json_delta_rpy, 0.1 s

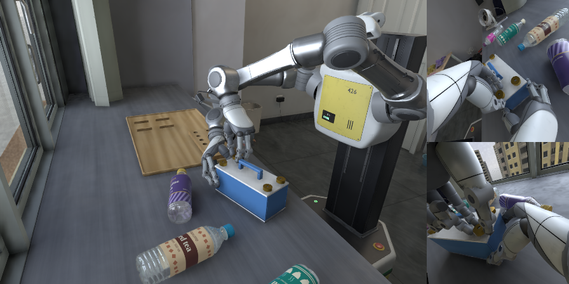R 673 61 40, -17 80 -57, 98 20 0, 87, tips 10 0 134, 26 108 136, 8 98 136, -11 46 60. L 647 57 108, 0 0 -100, 4 -100 0, 25, tips 15 -30 134, 26 -71 136, 7 -71 136, -11 -43 71. Base. Camera 1076 702 521, -43 -79 -43, -88 48 0

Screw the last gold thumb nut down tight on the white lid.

{"right": {"grip": 0.69}, "left": {"grip": 0.20, "thumb": {"thumb_x": 0.3, "thumb_y": -1.4, "thumb_z": 0.0}, "index": {"index_x": -1.0, "index_y": 4.0, "index_z": 0.0}, "middle": {"middle_x": 0.0, "middle_y": 3.9, "middle_z": -1.0}}}
